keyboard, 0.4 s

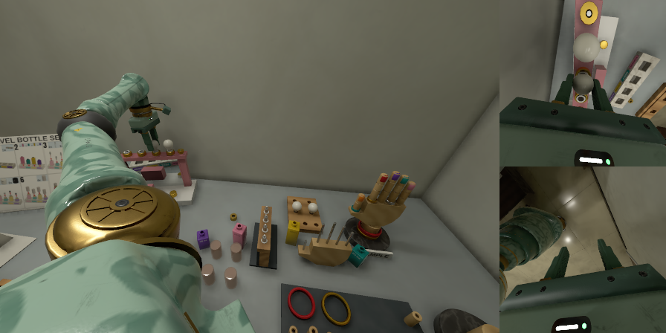R 416 420 -274, -1 100 0, 89 0 -46, 54. L -381 325 632, 1 100 -1, -6 -1 -100, 34. Base. Head 58 34. Camera 564, 0 56 83, 100 0 0

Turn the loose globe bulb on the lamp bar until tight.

L> i1 e18 x10
